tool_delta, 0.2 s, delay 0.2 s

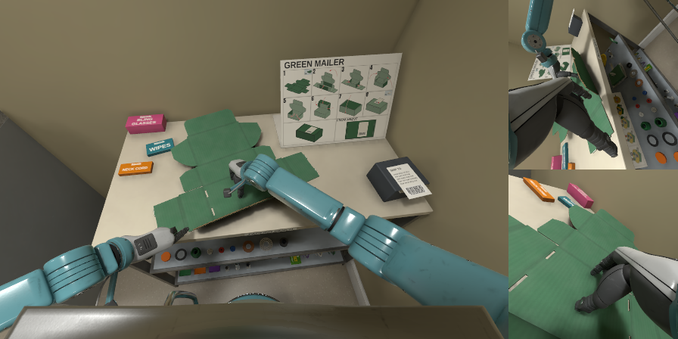R -60 605 372, -14 99 -5, -37 -1 93, 41, tips 14 7 126, 15 82 129, 6 43 71. L -238 573 179, -19 91 37, -87 1 -48, 71, tips 15 12 123, 15 -104 124, 6 -44 74. Base. Head 0 54. Camera 624, 0 81 58, 100 0 0

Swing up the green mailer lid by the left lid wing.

R495497514501499500494t501503500i500501499m500500495 L504471508505497519501t500500500i500499500m500500501 B500500500
